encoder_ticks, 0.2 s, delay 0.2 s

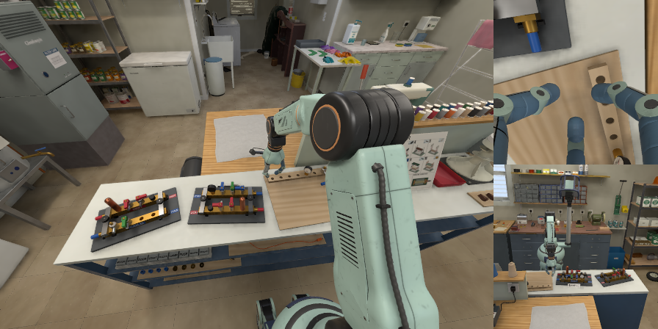R joints -4 33 89 -1 50 47, 538 37 128, 0 0 -100, 73 -68 0, 36, tips 0 -26 147, 22 13 147, -22 13 147. Torso joints 284. Base. Head -6 47. Camera 51 202 715, 68 -7 -73, -11 -99 0
2004,2425,3065,2042,2617,2582,36,0,-26,147,22,13,147,-22,13,147,284,0,0,2048,1979,2583

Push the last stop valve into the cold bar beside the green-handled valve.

2132,2467,2999,2062,2641,2443,36,0,-26,147,22,13,147,-22,13,147,284,0,0,2048,1978,2583
